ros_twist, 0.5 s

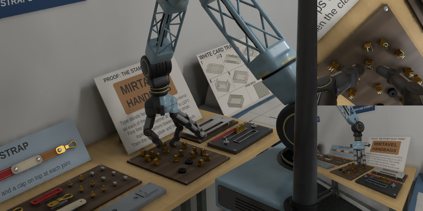R 652 -40 48, -4 -4 -100, -62 -78 5, 21, tips 0 -23 176, 30 124 157, 0 21 178, -30 125 157. Base. Camera -606 1072 809, 71 -61 -35, -67 -74 -6

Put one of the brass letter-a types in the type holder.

twist: {linear: {x: 0.001, y: 0.000, z: -0.036}, angular: {x: 0.02, y: -0.01, z: -0.02}}
gripper: {position: 0.021}
thumb: {thumb_x: 0.000, thumb_y: 0.000, thumb_z: 0.000}
index: {index_x: 0.000, index_y: 0.000, index_z: 0.000}
middle: {middle_x: 0.000, middle_y: 0.000, middle_z: 0.000}
ring: {ring_x: 0.000, ring_y: 0.000, ring_z: 0.000}
cmd_vel: {linear: {x: 0.000, y: 0.000}, angular: {z: 0.000}}
